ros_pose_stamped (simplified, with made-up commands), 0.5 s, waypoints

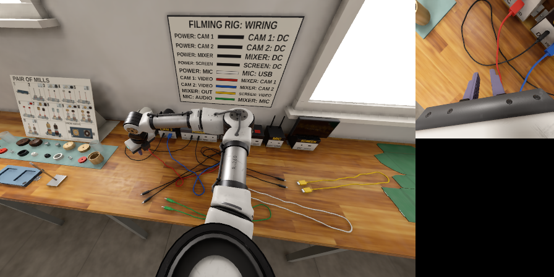R 658 378 940, 20 28 -94, 86 -51 2, 24. Base. Camera 251 9 1460, 71 8 -70, 12 -99 0
pose: {position: {x: 0.6577, y: 0.3781, z: 0.9401}, orientation: {x: -0.855, y: -0.488, z: -0.157, w: 0.075}}
gripper: {position: 0.0238}
base: {forward: 0.0000, left: 0.0000, turn_left: 0.000}

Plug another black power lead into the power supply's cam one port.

pose: {position: {x: 0.5467, y: 0.3298, z: 0.9368}, orientation: {x: -0.631, y: -0.758, z: -0.109, w: 0.125}}
base: {forward: 0.0001, left: 0.0001, turn_left: 0.000}
